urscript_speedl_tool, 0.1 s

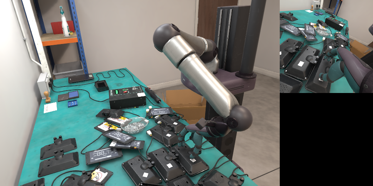R 144 498 553, -32 94 -7, -38 -6 92, 53, tips 15 13 125, 24 81 126, 7 80 125, -10 40 66, -22 39 59. Camera 554, -3 41 91, 100 7 0

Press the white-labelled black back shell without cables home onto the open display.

speedl(in_tool([-0.003, -0.001, 0.013, 0.00, 0.00, 0.00]), a=5)
rq_move(115)
set_thumb([0.000, 0.000, 0.000])
set_index([0.000, 0.000, 0.000])
set_middle([0.000, 0.000, 0.000])
set_ring([0.000, 0.000, 0.000])
set_little([0.000, 0.000, 0.000])
